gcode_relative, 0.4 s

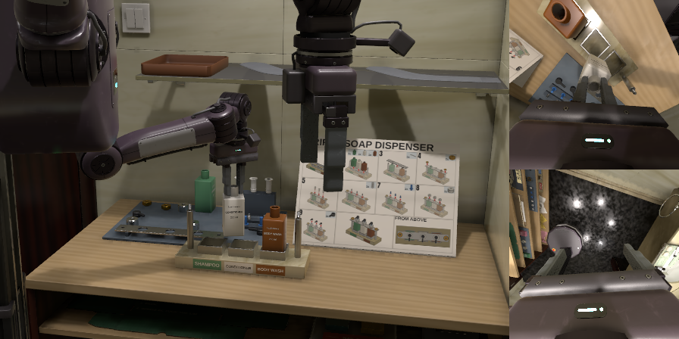R 391 -470 493, 0 0 -100, 0 -100 0, 110. L 393 420 183, -1 1 -100, -94 -35 0, 23. Base. Camera 195 -1261 721, 14 95 -28, 99 -15 1

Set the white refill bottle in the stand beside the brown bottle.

T1 G91 G1 X0.0 Y-0.4 Z-0.2
T2 G91 G1 X13.9 Y-38.5 Z2.7 A-0.3 B0.0 C-13.4 S19.1
